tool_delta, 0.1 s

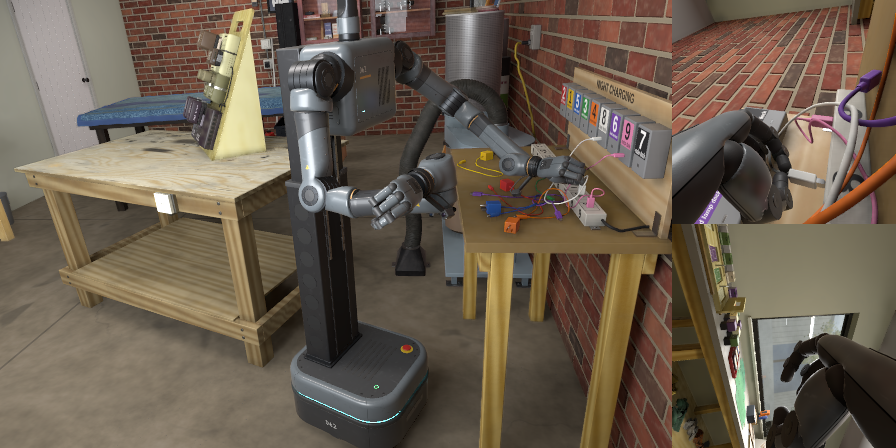R 40 383 881, -85 49 -21, -5 -47 -88, 16, tips 17 24 107, 26 69 109, 6 44 75, -13 40 67. L 691 495 1340, 87 38 -31, 2 60 80, 0, tips 15 -38 108, 24 -50 109, 6 -44 69, -13 -41 61. Base. Camera 1438, -3 39 92, 100 8 0

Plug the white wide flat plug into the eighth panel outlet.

R500500500500500500499t500500500i500500500m500500500r500500500 L505504501500501500500t504491495i499510493m500499499r500500500 B500500500
